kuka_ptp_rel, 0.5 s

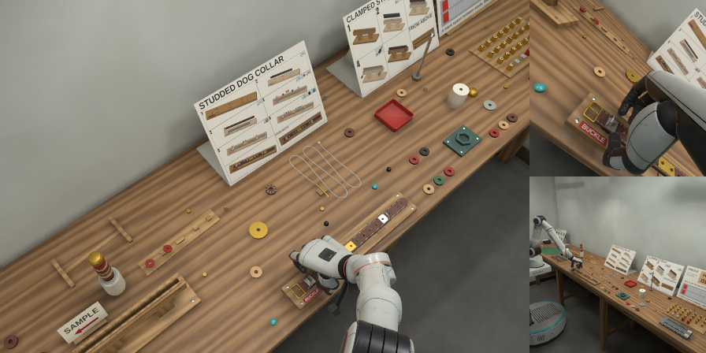R joints 61 14 130 56 44 -132, 393 -320 31, 3 0 -100, 100 6 3, 21, tips 24 36 154, 24 96 156, 9 62 103, -14 57 91, -31 56 82. Torso joints 513. Base. Camera 113 120 1361, 39 -36 -85, -68 -73 0

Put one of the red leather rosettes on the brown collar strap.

PTP_REL {A1 -5.15, A2 -5.52, A3 -0.48, A4 -3.39, A5 -1.88, A6 12.48}
GRIP(20.9)
SET_ring({ring_x 0.1, ring_y -0.5, ring_z 1.9})
SET_little({little_x 0.6, little_y 0.2, little_z 1.8})
